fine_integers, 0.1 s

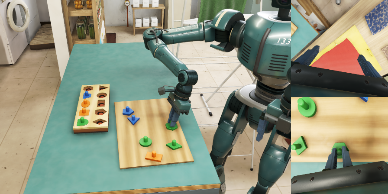R 401 -195 34, 24 -12 -96, -42 -91 0, 15. L 480 254 240, 0 0 -100, 0 100 0, 110. Base. Camera 1133 421 755, -58 -62 -53, -73 69 0
40086,-19488,3445,29813,-6544,4072,1488,47953,25385,23965,-28,31413,-12,11000,0,0,0

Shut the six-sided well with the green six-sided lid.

40130,-19589,5033,29811,-6544,4077,1188,47952,25386,23964,-27,31413,-12,11000,5,-1,1
